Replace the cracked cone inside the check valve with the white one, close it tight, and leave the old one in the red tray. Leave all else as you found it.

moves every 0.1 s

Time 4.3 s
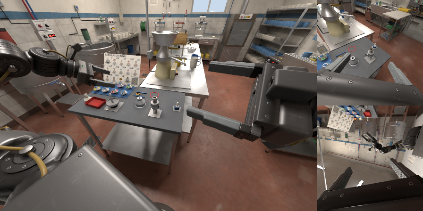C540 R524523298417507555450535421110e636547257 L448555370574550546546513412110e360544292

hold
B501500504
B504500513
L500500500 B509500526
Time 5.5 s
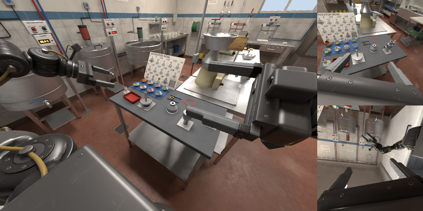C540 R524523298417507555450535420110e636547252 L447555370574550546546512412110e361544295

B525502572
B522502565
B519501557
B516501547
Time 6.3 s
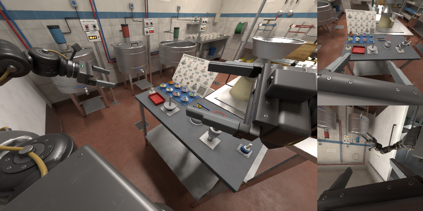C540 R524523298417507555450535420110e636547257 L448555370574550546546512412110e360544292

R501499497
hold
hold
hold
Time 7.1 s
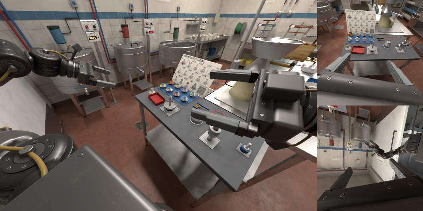C540 R528528301420516557449531420108e638545255 L448555370574550546546513412110e360544293

R521531519486507490500
R523532520485507489500
R523533520484507489500
R523533519485508489496
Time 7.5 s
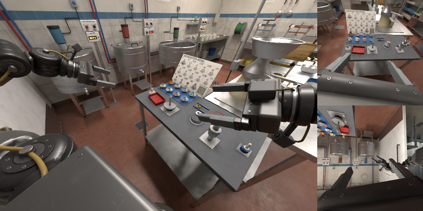C540 R537541309430541559445521419105e639540253 L448555370574550546546512412110e360544292

R524533518485508489500
R524532518485508489500
R524532519485507489500
R524532518485507489496e490480506
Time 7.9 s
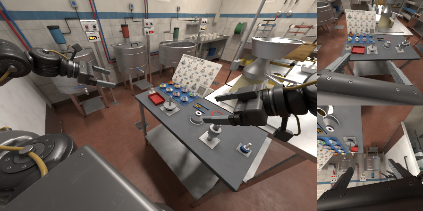C540 R547555317444563554439513422101e636535256 L448555370574550546546513412110e360544292

R524532518484508489500e489471504
R524531517485508489500e486473507
R524531517485507489500e483476510
R524531517485507489496e480475512
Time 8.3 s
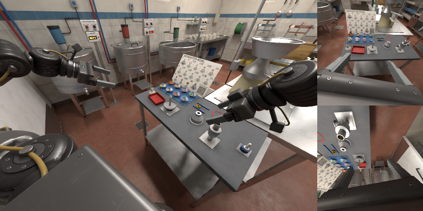C540 R559570326463584540432505427093e631525258 L448555370574550546546513412110e360544293

R524530517485508489500e477477515
R524530516485508489500e472478518
R524530516485507489500e468479519
R524530516485507489497e463484523
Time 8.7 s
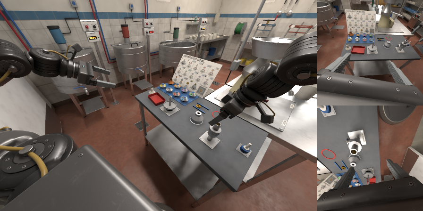C540 R569584333480595523424500435090e620516265 L448555370574550546546513412110e360544292

R524530516485507488500e459490526
R523528515486507489500e457495527
R519522513489506491500e461498523
R514516509492504493500e468500517
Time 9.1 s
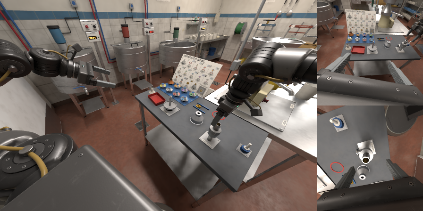C540 R578594339495600506419500442090e603513276 L448555370574550546546512412110e360544292

R510512506494503495500e475503513
R508509504495503496497
R505505502
R501502501
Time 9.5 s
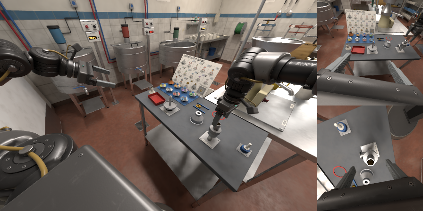C540 R581597340500600500417500444087e594515280 L448555370574550546546512412110e360544292

hold
hold
hold
hold
hold
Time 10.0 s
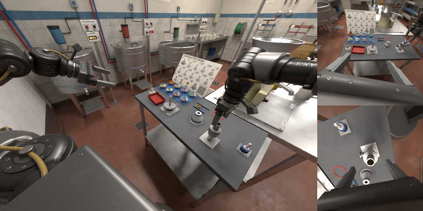C540 R580597341500600500417500444087e594515281 L448555370574550546546512412110e360544293

hold
hold
R500506499500505500500
R500513499500510500500
R500518498500514500500
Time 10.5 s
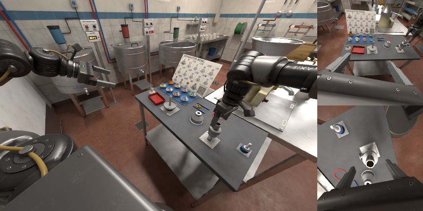C540 R580601340500600500412500453087e595517281 L448555370574550546546512412110e360544293

R501520499500516500495
R500522499500517500500
R500523499500517500490
R500523499500516500500
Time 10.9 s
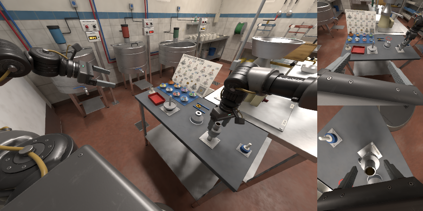C540 R580610340500600500403500476077e598524283 L448555370574550546546512412110e360544293

R500522500500516500500
R500518500500513500500
R500514500500513500500
R500507500500528500500e501503500
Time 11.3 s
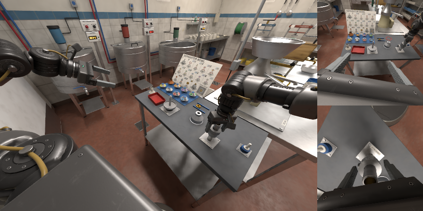C540 R580617340500600499400500499077e599530284 L448555370574550546546512412110e360544292

R500502499500546500497e500496499
R500499499500555499500
R500499500500557499500e501503500
R501500500500557500500e500499500
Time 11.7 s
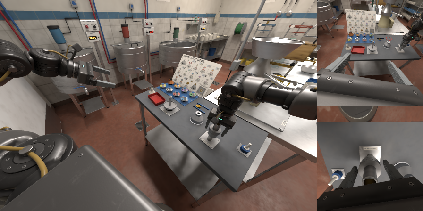C540 R580617340500600500429500570074e599531284 L448555370574550546546512412110e360544292

R501500500500553500500e500497499
R500500499500535500500
hold
hold
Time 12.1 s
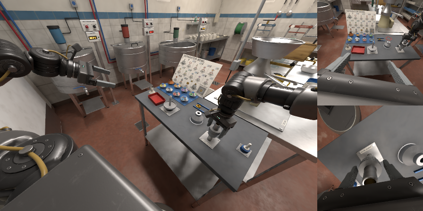C540 R580617340500600500463500593074e599531284 L448555370574550546546512412110e360544292

R500500500500500500460
R500500500500500500460
R500500500500500500460
hold
R500500500500500500460
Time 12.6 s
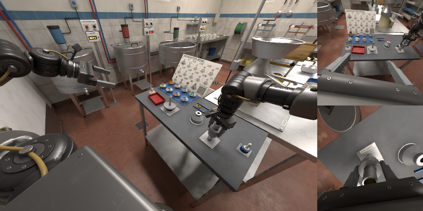C540 R580617340500600500463500593057e599531284 L448555370574550546546512412110e360544292

R500500500500500500490
R500500500500496500490
R500500500500476500490
R500500500500455500500
R500500500500445500500e493483498
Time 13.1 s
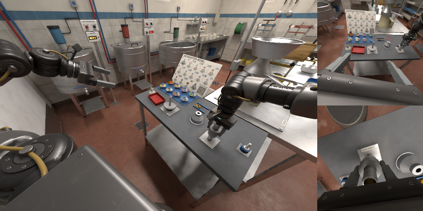C540 R580617340500600500443500582057e598529284 L448555370574550546546512412110e360544292

R500500500500443500500
R500499500500443500500
R500499500500442500500e495491499
R500499500500443500500
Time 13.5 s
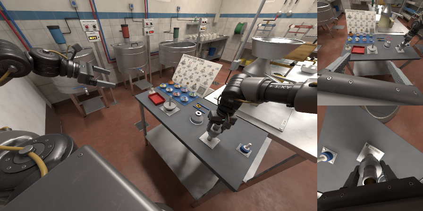C540 R580617340500600500400500502057e595523283 L448555370574550546546512412110e360544292

R500499500500443500500e499497499
R500499500500443500500e502501499
R500499500500443500500e502501499
R500499500500443500500e500498499
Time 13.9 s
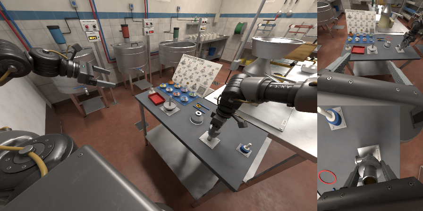C540 R580617340500600500431500427057e595522283 L448555370574550546546513412110e360544292

R500499500500443501500e500498499
R500499500500443501500e501499499
R500499500500447501500
R500499500500466500500
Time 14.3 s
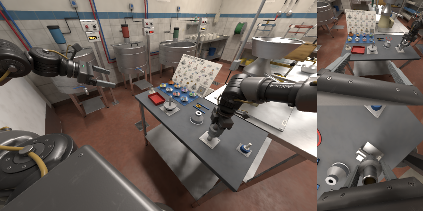C540 R580617340500600500506500400057e594521283 L448555370574550546546513412110e360544292

R500500500500487500500
hold
hold
R500500500500500500511
hold
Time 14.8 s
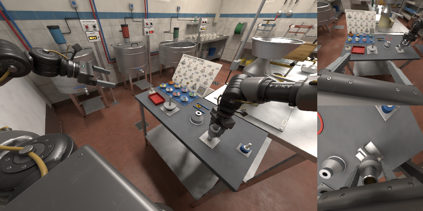C540 R580617340500600500517500401057e594520283 L448555370574550546546512412110e360544292

hold
hold
R501500500500504500500
R501499500500523500500
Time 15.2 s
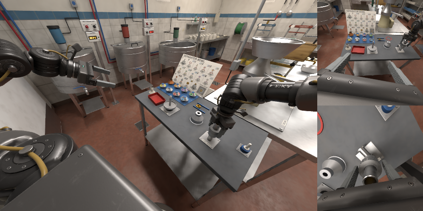C540 R580617340500600500515500401068e594520283 L448555370574550546546512412110e360544292

R500499499500544500500
R500500499500555500500
R501501500500557500500
R501500500500557500500
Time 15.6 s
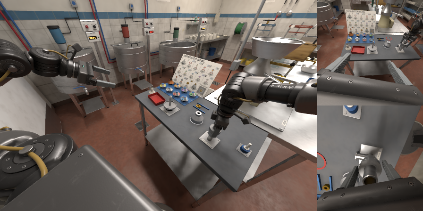C540 R580617340500600500445500416068e597525283 L448555370574550546546512412110e360544292

R500500500500557500500
R500500499500557500500
R500500499500557500500e502508502
R500500500500557500500e499500501
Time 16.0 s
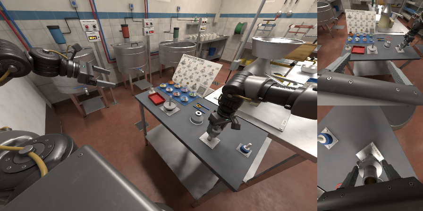C540 R581617340500600500401500485068e600530284 L448555370574550546546512412110e360544292

R500500500500557500500e498496500
R500500500500557500500e499499500
R500500500500557500500e499501501
R500500500500558500500e500500500
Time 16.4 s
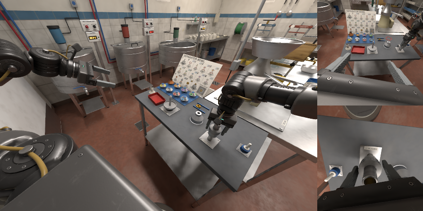C540 R580617340500600500422500562068e599530284 L448555370574550546546512412110e360544292

R500500500500558500500e500500500
R501500499500557500500e500499500
R500499499500557500500e500499500
R500499500500557500500e499501501
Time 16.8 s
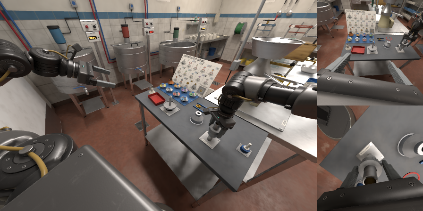C540 R580617340500600500494500600068e599529284 L448555370574550546546512412110e360544292

R500500500500557500500e499501501
R500500500500557500500e500500500
R500500500500557500500e500500500
R500500499500557500500e501502500
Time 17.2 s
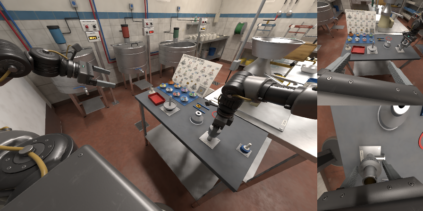C540 R580617340500600500563500578068e599530284 L448555370574550546546512412110e360544292

R500500499500557500500e500500500
R501500500500557500500e499498500
R500500500500557500500e499501501
R500500500500557500500
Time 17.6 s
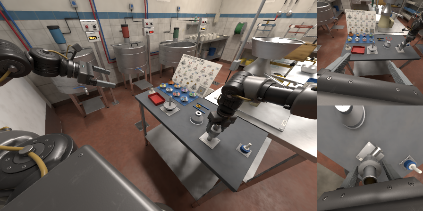C540 R580617340500600500600500495068e599530284 L448555370574550546546512412110e360544292

R500500499500554500500e502505500
R501500500500534500500
hold
hold
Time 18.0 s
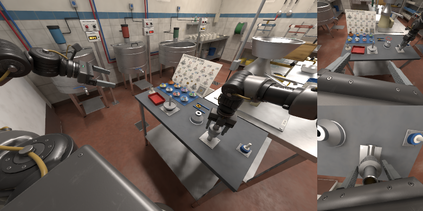C540 R580617340500600500585500447068e599531284 L448555370574550546546513412110e360544292

R500500499500500500460
R500500499500500500460
R500500500500500501460
hold
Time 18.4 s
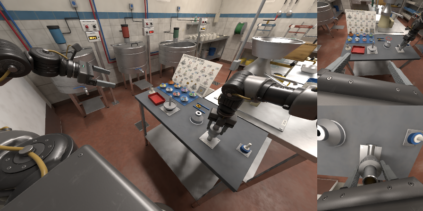C540 R580617340500600500585500447057e600531284 L448555370574550546546512412110e360544292

R500500500500500500490
R500500500500500500490
R500500500500496500490
R500500500500477500500e497491499
R500500500500456500500
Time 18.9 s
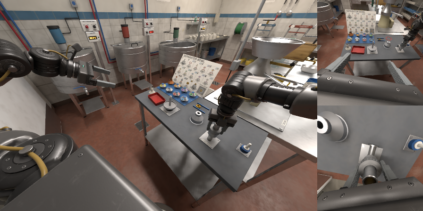C540 R580617340500600500591500458057e599530284 L448555370574550546546512412110e360544293

R500500500500445500500
R500500500500443500500
R500499500500443500500e493485498
R500499500500443500500
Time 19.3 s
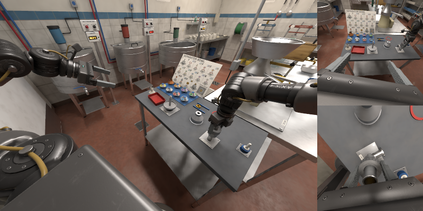C540 R580617340500600500588500547057e596525284 L448555370574550546546513412110e360544293

R500499500500443500500
R500499500500442500500e499496499
R500499500500443500500
R500499500500444501500e500499500
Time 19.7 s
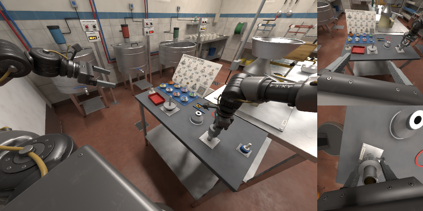C540 R580617340500600500524500597057e595522283 L448555370574550546546512412110e360544292

R500499500500443501500e501501500
R500499500500442500500e502502500
R500499500500443500500
R500499500500443500500e499498500
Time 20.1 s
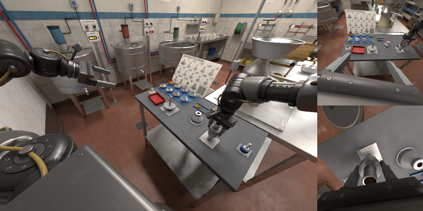C540 R580617340500600500444500583057e595521283 L448555370574550546546512412110e360544292

R500499500500442500500e500501500
R500499500500442500500e500501500
R500499500500442500500e501501500
R500499500500443500500e500499500
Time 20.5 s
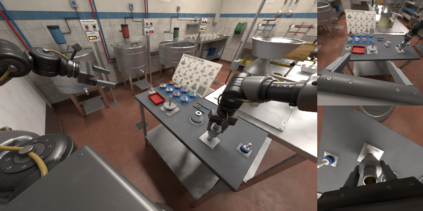C540 R580616340500600500401500513057e595522283 L448555370574550546546512412110e360544292

R500499500500443500500e499498500
R500499500500443500500e500500500
R500499500500443500500e501501500
R500499500500443500500e499499500
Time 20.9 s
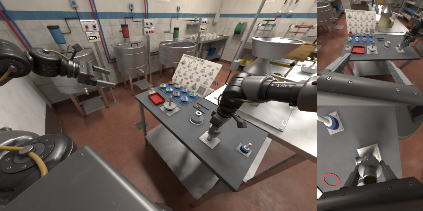C540 R580616340500600500424500435057e595521283 L448555370574550546546512412110e360544292

R500499500500443500500e498498500
R500499500500443500500e499499500
R500499500500442500500e500501501
R500499500500446500500
